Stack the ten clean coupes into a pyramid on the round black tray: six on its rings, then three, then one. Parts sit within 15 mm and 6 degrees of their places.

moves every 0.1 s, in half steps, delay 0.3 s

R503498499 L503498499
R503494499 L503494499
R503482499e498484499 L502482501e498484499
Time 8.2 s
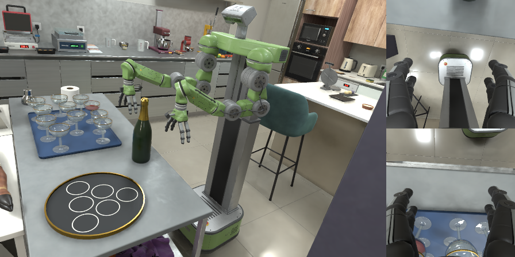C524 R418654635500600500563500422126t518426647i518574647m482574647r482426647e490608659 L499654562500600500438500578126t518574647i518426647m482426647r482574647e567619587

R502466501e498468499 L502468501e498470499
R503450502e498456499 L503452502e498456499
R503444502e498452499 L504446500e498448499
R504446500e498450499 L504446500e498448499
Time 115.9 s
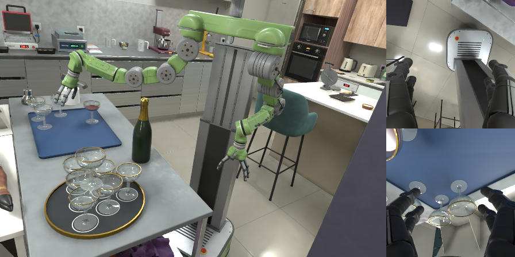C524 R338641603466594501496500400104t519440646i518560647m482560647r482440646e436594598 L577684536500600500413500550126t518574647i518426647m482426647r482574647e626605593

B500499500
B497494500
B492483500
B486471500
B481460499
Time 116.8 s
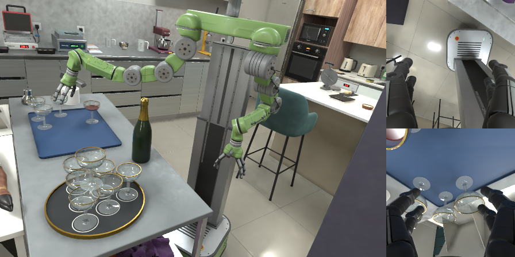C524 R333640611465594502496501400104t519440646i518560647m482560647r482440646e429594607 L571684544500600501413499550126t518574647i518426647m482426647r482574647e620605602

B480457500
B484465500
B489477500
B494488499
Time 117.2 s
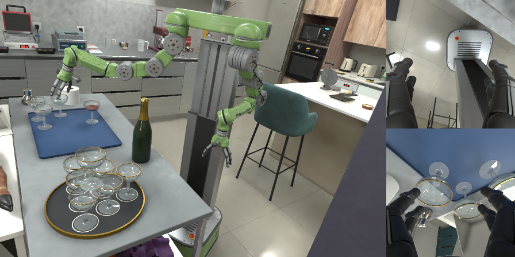C524 R317642633466594501496500400104t519440646i518560647m482560647r482440646e416594627 L556683565500600500413501550126t518574647i518426647m482426647r482574647e606605621

hold
hold
hold
hold
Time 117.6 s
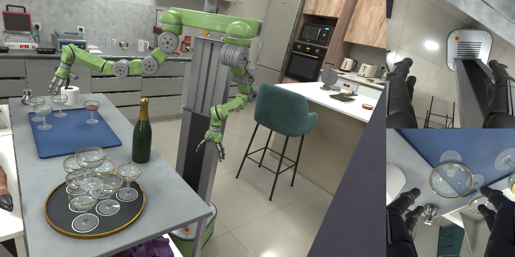C524 R311641642466594501496500400104t519440646i518560647m482560647r482440646e409595637 L549684575500600500413500550126t518574647i518426647m482426647r482574647e599605632

hold
hold
hold
hold
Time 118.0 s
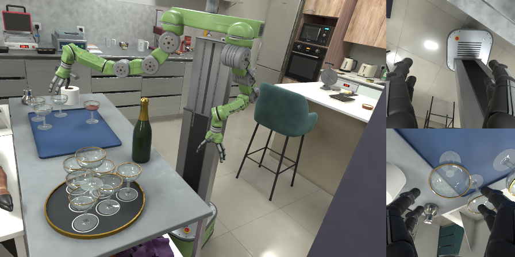C524 R312640641465594502496501400104t519440646i518560647m482560647r482440646e409594637 L550684574500600500413500550126t518574647i518426647m482426647r482574647e599605631

hold
hold
R504512495
R505528491
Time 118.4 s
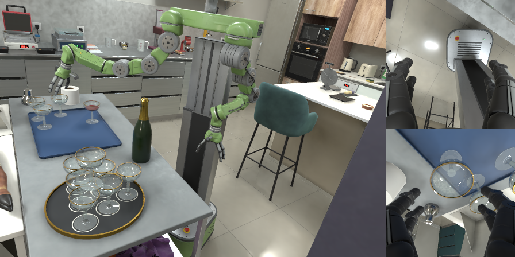C524 R311641642466594502496500400104t519440646i518560647m482560647r482440646e409594637 L549684574500600500413500550126t518574647i518426647m482426647r482574647e600605631

R505534493
R501530496
R502534501
R503540499t500503500i500497500m500498499r500504500
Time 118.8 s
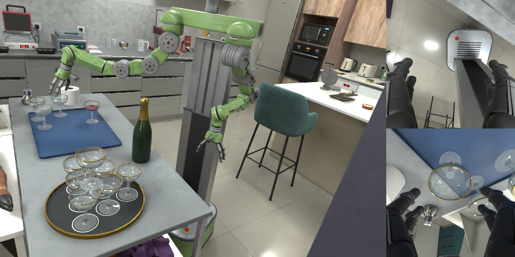C524 R312644641466594502496500400104t519440646i518560647m482560647r482440646e409595636 L550684574500600500413500550126t518574647i518426647m482426647r482574647e600605631

R502534501t500509500i500492500m500493499r500509500
R502524501t500512500i500488500m500489500r500513500
R502510501i500488500m500487500r500513500
Rt500494500i500495500m500494500r500506500
